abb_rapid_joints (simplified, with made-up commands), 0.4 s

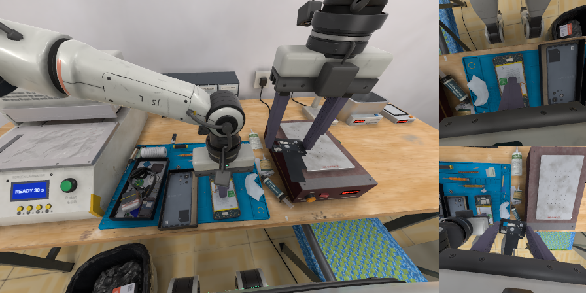R joints 147 39 -120 113 -48 85 69, 359 -170 205, 0 0 -100, -15 -99 0, 70. L joints 113 5 -110 103 -69 68 -90, 351 -33 23, -3 0 -100, -2 100 0, 0. Torso joints 197. Base. Head -5 46. Camera 150 -7 418, 70 -6 -72, -9 -100 0
T_ROB_R: MoveAbsJ [146.6,39.1,-120.0,113.1,-48.2,85.0,68.7], v10, fine, tool0;
T_ROB_R: g_MoveTo 69.6;
T_ROB_L: MoveAbsJ [112.8,5.0,-110.4,102.8,-68.7,68.1,-89.5], v10, fine, tool0;
T_ROB_L: g_MoveTo 0.0;
Set_torso [197.4];
Set_base [0.0,0.0,0.0];
Set_head [-4.9,45.8];

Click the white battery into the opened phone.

T_ROB_R: MoveAbsJ [146.5,39.0,-120.0,113.0,-48.1,85.0,68.7], v10, fine, tool0;
T_ROB_R: g_MoveTo 66.5;
T_ROB_L: MoveAbsJ [112.2,5.1,-110.8,102.8,-69.0,67.7,-89.8], v10, fine, tool0;
T_ROB_L: g_MoveTo 0.3;
Set_base [-0.1,-0.1,0.0];
